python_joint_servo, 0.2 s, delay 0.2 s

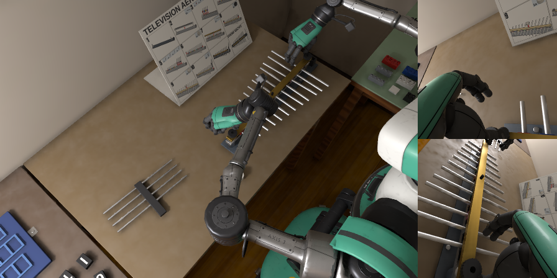R joints 96 67 -88 73 124 -74 -72, 552 -363 889, 0 1 -100, 29 96 0, 58, tips 7 11 124, 23 84 126, 6 84 125, -10 40 66, -21 39 60. L joints 93 25 -85 97 47 -98 97, 567 45 889, 0 -1 -100, -89 -46 0, 55, tips 24 -14 125, 24 -84 125, 6 -84 125, -10 -41 66, -22 -39 60. Torso joints 195. Base. Camera 231 502 1835, 32 -37 -87, -75 -66 0
right.servo_j([1.682, 1.163, -1.539, 1.281, 2.169, -1.291, -1.262])
right.gripper.move(0.058)
right.move_thumb(0.007, 0.011, 0.124)
right.move_index(0.023, 0.084, 0.126)
right.move_middle(0.006, 0.084, 0.125)
right.move_ring(-0.010, 0.040, 0.066)
right.move_little(-0.021, 0.039, 0.060)
left.servo_j([1.623, 0.428, -1.486, 1.700, 0.812, -1.704, 1.686])
left.gripper.move(0.055)
left.move_thumb(0.024, -0.014, 0.125)
left.move_index(0.024, -0.084, 0.125)
left.move_middle(0.006, -0.084, 0.125)
left.move_ring(-0.010, -0.041, 0.066)
left.move_little(-0.022, -0.039, 0.060)
torso.move(0.195)
base.move(0.000, 0.000, 0.000)

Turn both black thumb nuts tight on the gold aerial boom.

right.servo_j([1.674, 1.218, -1.535, 1.375, 2.160, -1.267, -1.227])
right.gripper.move(0.065)
right.move_thumb(0.018, 0.004, 0.124)
right.move_index(0.024, 0.084, 0.126)
right.move_little(-0.022, 0.039, 0.060)
left.servo_j([1.615, 0.486, -1.483, 1.760, 0.810, -1.706, 1.683])
left.gripper.move(0.067)
left.move_thumb(0.011, -0.003, 0.124)
left.move_little(-0.021, -0.039, 0.060)
base.move(0.000, 0.000, -0.001)
